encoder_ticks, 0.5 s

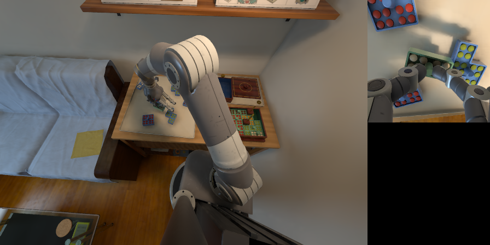R joints -50 40 2 90 -20 60 127, 437 463 94, 0 -4 -100, 2 -100 4, 7, tips 0 -16 175, 30 106 171, 0 15 177, -30 108 170. Torso joints 699. Base. Camera 1 173 788, 44 11 -89, 24 -97 0
1476,2505,2070,3074,1820,2735,3489,7,0,-16,175,30,106,171,0,15,177,-30,108,170,699,0,0,2048

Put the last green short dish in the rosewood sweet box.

1595,2350,2033,3268,1862,2693,3499,0,0,5,165,30,109,170,0,-18,160,-30,99,174,700,0,0,2048
